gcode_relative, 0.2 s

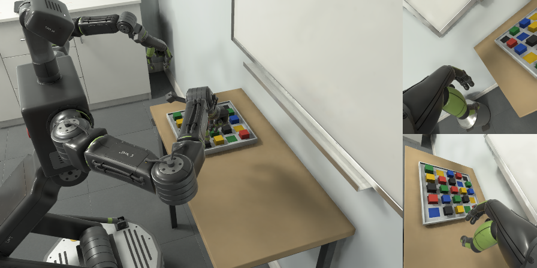R 448 -155 900, 0 0 -100, 72 69 0, 35, tips 15 22 124, 24 72 126, 7 72 126, -10 40 66, -22 40 59. L 442 339 912, 0 0 -100, -100 9 0, 37, tips 15 -21 124, 23 -73 125, 6 -73 125, -10 -41 66, -21 -39 59. Base. Camera 45 -1077 1669, 30 74 -61, 92 -40 -3

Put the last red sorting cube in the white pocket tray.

T1 G91 G1 X-3.7 Y-27.9 Z7.9 A-0.2 B-0.2 C-5.8 S34.9
T1 M100 (little) 0.9 -1.0 0.8
T2 G91 G1 X-0.2 Y-0.4 Z0.2 A0.0 B0.0 C0.0 S36.9
